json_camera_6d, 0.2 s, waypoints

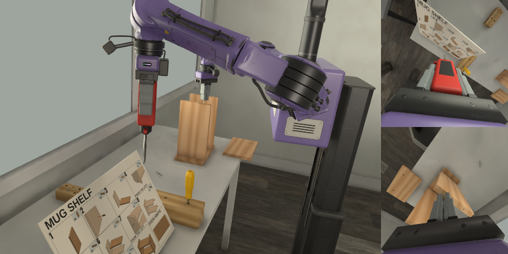R 66 -139 1470, -7 94 34, -83 13 -54, 6. L -105 -49 746, -9 93 35, -8 -35 93, 46. Base. Camera 1458, 7 -94 -34
{"right": {"position": [0.066, -0.139, 1.470], "rotation": [0.555, 0.319, -0.768, -0.829, 0.130, -0.545], "gripper": 0.006}, "left": {"position": [-0.105, -0.049, 0.746], "rotation": [-0.993, -0.061, -0.105, -0.077, -0.354, 0.932], "gripper": 0.046}, "base": [0.000, 0.000, 0.000]}

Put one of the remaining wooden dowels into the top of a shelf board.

{"right": {"position": [0.066, -0.129, 1.473], "rotation": [0.558, 0.324, -0.764, -0.827, 0.142, -0.544], "gripper": 0.000}, "left": {"position": [-0.105, -0.050, 0.746], "rotation": [-0.993, -0.057, -0.104, -0.077, -0.350, 0.934], "gripper": 0.036}, "base": [-0.001, 0.000, 0.000]}
